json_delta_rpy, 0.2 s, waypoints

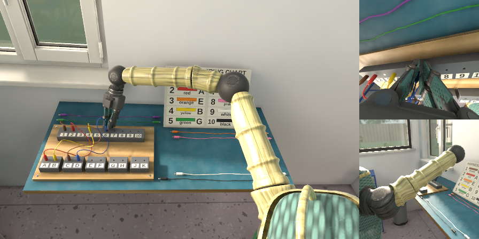R 886 -296 70, -6 40 -92, -99 -17 0, 11. Base. Camera 204 245 931, 37 -62 -69, -81 -58 10

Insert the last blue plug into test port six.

{"arm": {"position": {"x": -0.7, "y": -0.8, "z": 0.5}, "rotation": {"roll": 0.2, "pitch": -0.1, "yaw": 0.0}, "grip": 0.00}, "base": {"forward": 0.0, "left": 0.1, "turn_left": 0.1}}
